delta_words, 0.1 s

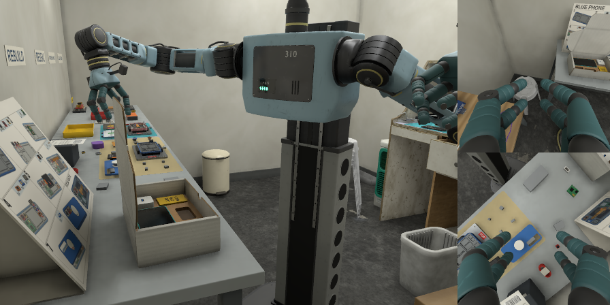R -342 154 1021, 24 97 -10, -36 -1 -93, 69, tips 18 -43 131, 19 42 131, -19 43 131, -19 -42 131. L 307 71 515, -70 57 -43, -52 0 85, 20, tips 19 18 131, 19 -18 131, -19 -18 131, -19 18 131. Base. Camera 1166, 0 26 97, 100 0 0

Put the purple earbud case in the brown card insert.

R left 9 down 5 tipright 1 open 1t500500500i500500500m500500500r500500500 L left 10 up 1 tipright 1 close 1t500500499i500500500m500500500r500500500 B524476524
